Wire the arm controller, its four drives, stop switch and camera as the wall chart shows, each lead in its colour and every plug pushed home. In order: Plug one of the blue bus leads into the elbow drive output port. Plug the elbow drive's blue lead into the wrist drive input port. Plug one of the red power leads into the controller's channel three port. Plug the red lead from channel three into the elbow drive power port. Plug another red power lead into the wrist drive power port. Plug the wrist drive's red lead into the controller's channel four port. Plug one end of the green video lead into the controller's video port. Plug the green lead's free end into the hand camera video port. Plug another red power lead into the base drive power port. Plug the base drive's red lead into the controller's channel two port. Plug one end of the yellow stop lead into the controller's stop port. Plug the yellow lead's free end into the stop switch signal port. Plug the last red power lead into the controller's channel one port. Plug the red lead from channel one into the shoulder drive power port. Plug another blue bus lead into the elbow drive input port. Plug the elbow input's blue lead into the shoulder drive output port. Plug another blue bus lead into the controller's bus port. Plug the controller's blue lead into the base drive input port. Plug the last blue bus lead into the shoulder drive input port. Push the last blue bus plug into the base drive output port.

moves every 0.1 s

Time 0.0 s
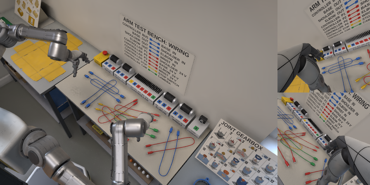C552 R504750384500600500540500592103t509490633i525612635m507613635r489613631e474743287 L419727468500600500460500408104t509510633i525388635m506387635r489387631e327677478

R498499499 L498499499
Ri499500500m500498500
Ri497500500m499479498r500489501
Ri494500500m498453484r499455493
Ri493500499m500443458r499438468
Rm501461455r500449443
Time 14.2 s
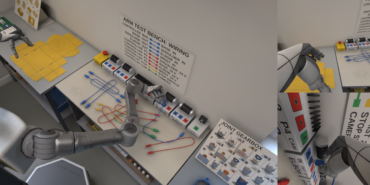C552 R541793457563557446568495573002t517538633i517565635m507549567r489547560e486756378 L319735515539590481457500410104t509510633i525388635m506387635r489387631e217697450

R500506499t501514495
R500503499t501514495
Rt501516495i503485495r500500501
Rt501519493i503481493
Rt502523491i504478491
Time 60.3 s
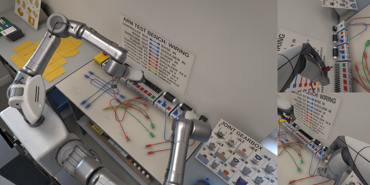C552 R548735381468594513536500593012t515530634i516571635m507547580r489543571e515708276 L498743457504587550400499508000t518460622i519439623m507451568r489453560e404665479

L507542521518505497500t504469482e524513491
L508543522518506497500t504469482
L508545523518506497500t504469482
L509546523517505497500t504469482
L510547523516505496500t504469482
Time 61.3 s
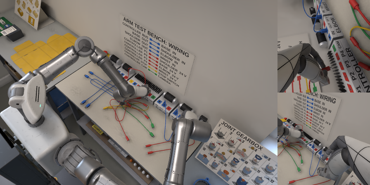C552 R548735381468594513536500593012t515530634i516571635m507547580r489543571e515708275 L510787481521549584403499524000t518460622i519439623m507451568r489453560e427696475

L504517508501500499500t504469482
L503509505t504469482
L500503501t504472484i506526483
Lt503476488i504521488m500499498r500499499
Lt502482491i503516491
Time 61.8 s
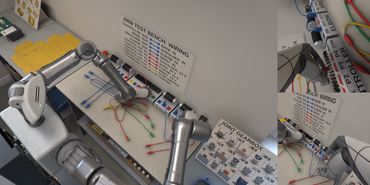C552 R548735381468594513536500593012t515530634i516571635m507547580r489543571e515708275 L512794483522547585403500525000t518460622i519439623m507451567r489453560e428701475

L499499500t501486493i502512494
Lt502486493
Lt502486494m500501501r500500501
Lt502485494
Lt502485494r500501501
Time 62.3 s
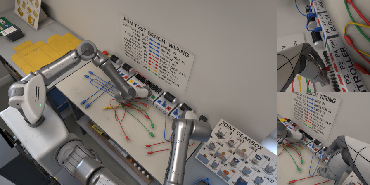C552 R548735381468594513536500593012t515530634i516571635m507547580r489543571e515708275 L512794483522548585403500525000t518460622i519439623m507451567r489453560e428701475

L499500501502500499500t502485493m500500501
L499501502504500498500t502485493
L498502502505500497500t501485493
L498502502506500497500t501485494
L498503501504500498500t501485494
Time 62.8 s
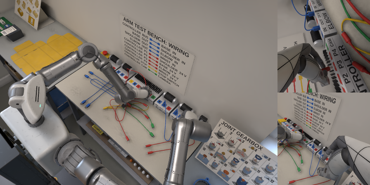C552 R548735381468594513536500593012t515530634i516571635m507547580r489543571e515708275 L512795485523540589403502525000t518460622i519439623m507451568r489453560e429703474

L499503500t501485493
L499503500t501485493
L499502500t501485493
L499503500t501485494
L498504500t501485493
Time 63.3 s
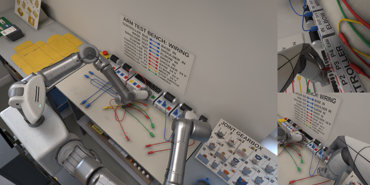C552 R548735381468594513536500593012t515530634i516571635m507547580r489543571e515708276 L513797485524539589403502525000t518461622i519439623m507451568r489453560e430706473

L498503499t501485493i502513494
Lt502481491i503516491
Lt502478489i504519489
Lt503475487i504522486
L498502501500500500500t503472485i503526483
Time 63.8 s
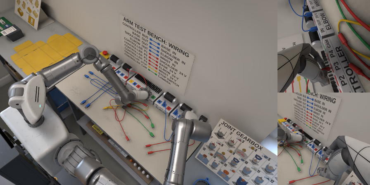C552 R548735381468594513536500593012t515530634i516571635m507547580r489543571e515708276 L513797484524539589403502525000t518460622i520439623m507451568r489453560e430706473

Lt504469482i506528480
L498504500t504469482
L499506500t504469482i506527481
L499508500t504469482e504506496
L498510500t504469482e506505493
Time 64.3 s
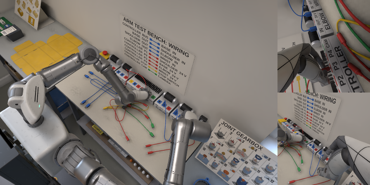C552 R547735381468594513536500593012t515530634i516571635m507547580r489543571e515708276 L513798485524539589403503525000t518460622i519439623m507451568r489453560e431707473

L498510500t504469482
L499510500t504469483i507528479
L499507500t504469483
Lt504469483
Lt504469483
Lt504469483
Lt504469483
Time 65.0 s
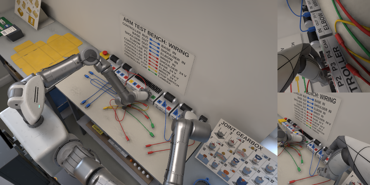C552 R547735381468594513536500593012t515530634i516571635m507547580r489543571e515708276 L513799485524539589403503525000t518460622i519439623m507451568r489453560e432707471

Rt499497501i499505501 Lt504469483
Rt498486503i499518503 Lt504469483
Rt495472501i499530501 Lt504469483
Rt495467498i501533497 Lt504469483
Rt496475496i501522496 Lt504469483
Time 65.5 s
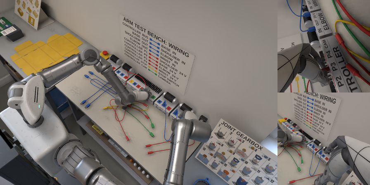C552 R547735381468594513536500593062t510498635i516606636m507547580r489543571e515708276 L513799485524539589403503525000t518461622i519440623m507451568r489453560e432707471

Lt504469483
Rt499495499 Lt504469483
Lt504469483
Lt504469483
Rt501505501i500493501 L498506500t502477490i504521487
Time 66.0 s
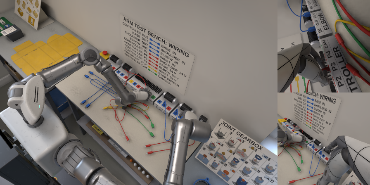C552 R547735381468594513536500593073t509490633i516612634m507547580r489543571e515708276 L513799485524539589403503525000t518461622i519440623m507451568r489453560e432707471

Rt501508501i500490501 L498503500t500493498i501507497
Rt502510501i500489501 L499499500500500499500t500501500i499500500
Rt502510500i500490500 L499499500i500499500
Rt502510499i500490497 L498498500t500500499i500499500
Rt502509496i500490493 L498496500t500500499i500499500
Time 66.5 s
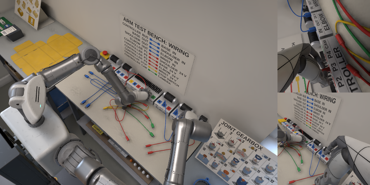C552 R548735381468594513536500593046t511507633i516592633m507547580r489543571e515708276 L513799484524539589403503525002t518463622i519438623m507451568r489453560e432707472

Rt502509493i500490491 L498494499t500503500i500497500
Rt502509491i500491492 L496492494t499506501i499493500m500501504r500501504
Rt502509492i500491495 L495489489i499493500m500501506r500503507
Rt502510495i501491498 L493484486t500502500i499496500m500500506r500503507
Rt501508498i501490500 L491479484m500500507r500501506
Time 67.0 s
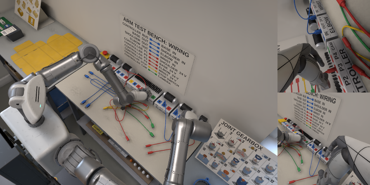C552 R548735381468594513536500593023t515522622i517576624m507547580r489543571e515708276 L510792480524539589403503525010t517468622i518430623m507452574r489457568e432702471

Rt501506500i501495500 L489473483m500500506
Rt501504500i501495500 L488470483m500501504r500500503
Rt500504500 L488470485m500500502
Rt501504500i500498500 L489473488
Rt501505500 L490477491m500500501
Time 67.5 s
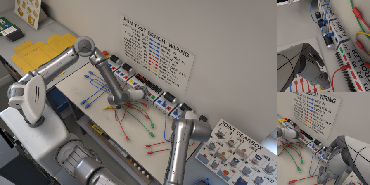C552 R548735381468594513536500593013t516529622i518570624m507547580r489543571e515708276 L505777471525539589403503525010t517468622i518430623m507453579r489457571e429688468

Rt500504499i500496498 L492482493
Rt500501500i500499500 L496490497
Ri500501500
L499499500500500500500
hold
Rt500501500
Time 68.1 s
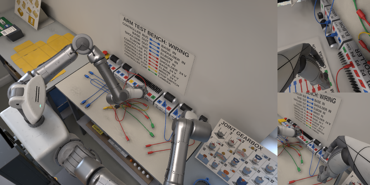C552 R548735381468594513536500593011t516531622i518570623m507547580r489543571e515708276 L504774470524539589403503525010t517468622i518430623m507453580r489457571e428684467

hold
R497499500
hold
hold
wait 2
L497500502498498499500
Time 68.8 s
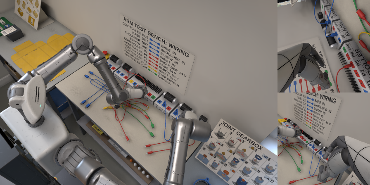C552 R547735382468594513536500593010t517532622i518570623m507547580r489543571e515708276 L504774470524539589403503525010t517468622i518430623m507453580r489457571e428684467

L495500506495496498500
L492500509492493496500e496501506
L490501512488490494500e495499506
L488501515485487493500e492500510
L485502517483484491500e489500513
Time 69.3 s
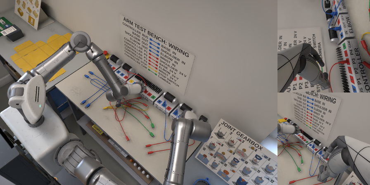C552 R548735382468594513536500593010t517532622i518570623m507547580r489543571e515708276 L499776476513556582401516504010t517468622i518430623m507453580r489457571e424683472

L483502520480481489500e487501515
L481502521478478487500e485500516
L479502522476474485500e483501518
L478502523475471483500e480502520
L477500524474468480500e477501520
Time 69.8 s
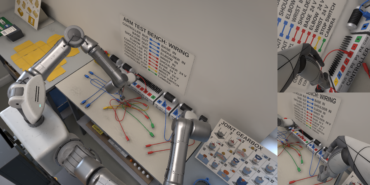C552 R547735382468594513536500593010t517532622i518570623m507547580r489543571e515708276 L488779487501585552421532448010t517468622i518430623m507453580r489457571e415683482

L475499524474465478500e475501520
L473498525473462476500e472502521
L472497525473458475500e470502521
L471495526474455474500e468503520
L470494527475451473500e466504519
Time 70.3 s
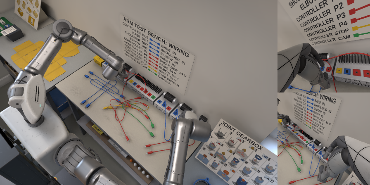C552 R547735382468594513536500593010t517532622i518570623m507547580r489543571e515708275 L474778500523597511499512401010t517468622i518430623m507453580r489457571e397683494

L468492527476448473500e465503517
L466491527478446473500e463504516
L463490527479443474500e460506516
L461490527480441476500e460505513
L459489526481440477500e459505511
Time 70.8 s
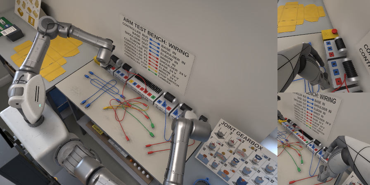C552 R547735382468594513536500593010t517532622i518570623m507547580r489543571e515708275 L458773513555582517575461446010t517468622i518430623m507453580r489457571e375685502

L457489523481439479500e457506509
L456488520482438481500e458505506
L455488516482437483500e457506504
L456487513482438485500e458506502
L457486510481440488500
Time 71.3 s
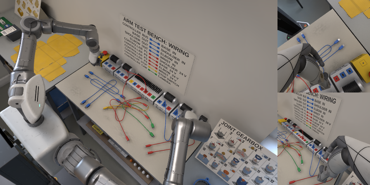C552 R547735382468594513536500593010t517532622i518570623m507547580r489543571e515708275 L432765526535576554543435563010t517468622i518430623m507453580r489457571e350687505

L458484507480441490500
L461483504480443492500
L465482501480446493500
L469480500480449495500
L471479500480452496500
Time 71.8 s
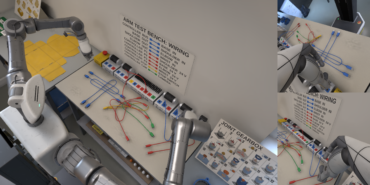C552 R547735382468594513536500593010t517532622i518570623m507547580r489543571e515708275 L412757527496592540460462583010t517468622i518430623m507453580r489457571e328689502

L475478499480456496500
L478477499480460496500
L480477500480464497500
L482478501481468498500
L484480501483472498500
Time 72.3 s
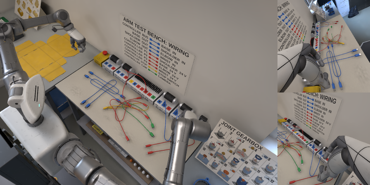C552 R547735382468594513536500593010t517532622i518570623m507547580r489543571e515708276 L400744525488599491407492536010t517468622i518430623m507453580r489457571e313690496

L486481502485475498500
L489482501487479498500
L491485501489484498500
L492488501491488498500
L494491501494491499500
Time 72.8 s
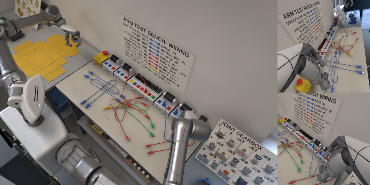C552 R547735382468594513536500593010t517532622i518570623m507547580r489543571e515708276 L395736525498595468400500504010t517468622i518430623m507453580r489457571e305690492

L496495500497495500500
L498497499499498500500
hold
L500499499
hold
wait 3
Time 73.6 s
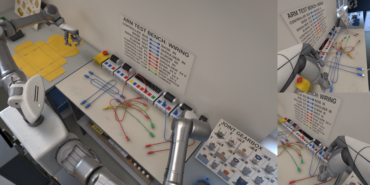C552 R547735382468594513536500593010t517532622i518570623m507547580r489543571e515708276 L395735525500594466400500501010t517468622i518430623m507453580r489457571e304690491

L500500498
hold
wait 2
R499500499
R499504501501498500500
R499509504501496501500
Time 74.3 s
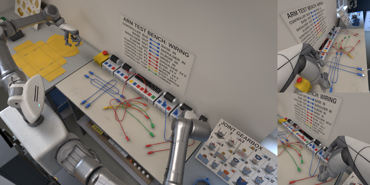C552 R547736382468594513535499594010t517532622i518570623m507547580r489543571e516709276 L395735525500594466400500501010t517468622i518430623m507453580r489457571e304690491

R499515507502493502500
R498520512503491502500e512524514
R496525518503488502500e516526521
R491529526503484502500e518530528 Le502502502
R484533535504481502500e520534538
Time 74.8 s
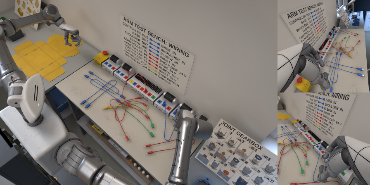C552 R546746389462592510519497598010t517532622i518570623m507547580r489543571e523722285 L395735525499594466400500501010t517468622i518430623m507453580r489457571e304690491

R477534544505477501500e520534545
R469532552505474500500e520529556
R459531558505470499500e518526566
R449529563505467497500e515518575
R440526565505464495500e510510583
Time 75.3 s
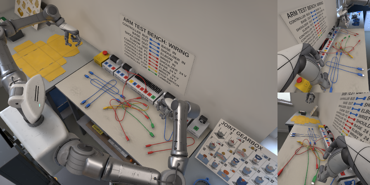C552 R529765417459591497468489594010t517532622i518570623m507547580r489543571e533737318 L395735525499594466400500501010t517468622i518430623m507453580r489457571e304690491

R433522562504462493500e504499590
R429518556504460491500e496490591
R428515548504459489500e487483592
R430514540503459487500e479474588
R437513532502461486500e471469583
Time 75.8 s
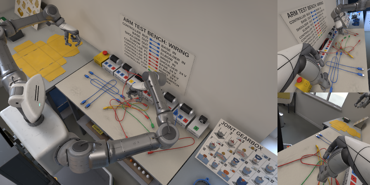C552 R489778450488597479407497538010t517532622i518570623m507547580r489543571e530730368 L395735525499594466400500501010t517468622i518430623m507453580r489457571e304690491

R445511524500462485500e464465576
R455509517499464485500e459464568
R465507512498467485500e456463557
R474505509498471485500e455466549
R482503507498475485500e457471539
